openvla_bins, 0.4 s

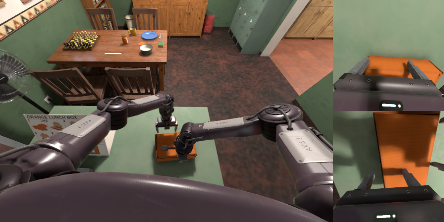R 77 248 743, -1 46 89, -9 -89 45, 80. L 1 131 849, 1 66 75, 100 -6 4, 110. Base. Camera 851, 0 -56 -83

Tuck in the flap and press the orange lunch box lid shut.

128 134 136 116 129 127 185 128 128 128 128 128 128 255 128 128 128
